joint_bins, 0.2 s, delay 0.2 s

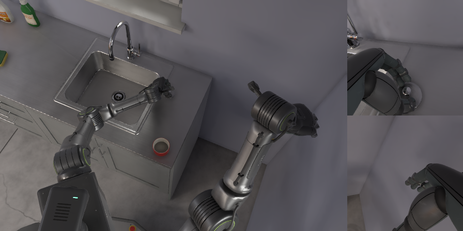R joints 125 9 31 14 -114 25, 701 23 1712, 0 0 -100, 100 0 0, 114, tips 18 -13 147, 25 124 148, 5 125 149, -15 125 145, -33 123 122. L joints 10 45 86 10 -69 95, 628 688 939, 44 -7 -90, -15 -99 0, 34, tips 18 -30 147, 28 -82 149, 8 -82 149, -12 -48 79, -26 -47 71. Torso joints 886. Camera 237 -224 2580, 19 41 -89, 93 -37 3

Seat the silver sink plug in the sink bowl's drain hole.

128 128 128 128 128 128 255 128 128 128 128 128 128 128 128 128 128 128 128 128 128 128 128 128 128 128 128 128 59 128 128 128 128 129 128 128 128 128 128 128 128 128 128 128 128
